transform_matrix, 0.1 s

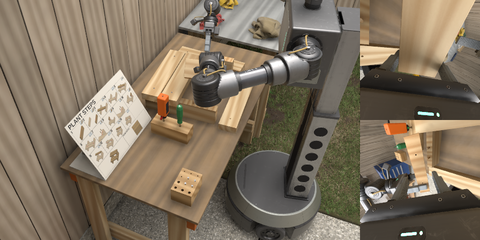R 459 -68 314, 0 70 -71, 0 -71 -70, 60. L 399 0 246, -1 -71 -71, 1 -71 71, 89. Base. Camera 319 1454 1338, 13 -70 -70, -98 -17 0
right matrix: 1.000 -0.002 -0.002 0.459 0.000 -0.711 0.704 -0.068 -0.003 -0.704 -0.711 0.314; gripper: 0.060
left matrix: 1.000 0.009 -0.008 0.399 0.000 -0.706 -0.708 0.000 -0.012 0.708 -0.706 0.246; gripper: 0.089
base: 0.000 0.000 0.000

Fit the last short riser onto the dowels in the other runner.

right matrix: 1.000 -0.002 -0.003 0.459 0.000 -0.711 0.704 -0.062 -0.003 -0.704 -0.711 0.307
left matrix: 1.000 0.003 -0.003 0.400 0.000 -0.707 -0.707 0.000 -0.004 0.707 -0.707 0.247; gripper: 0.073
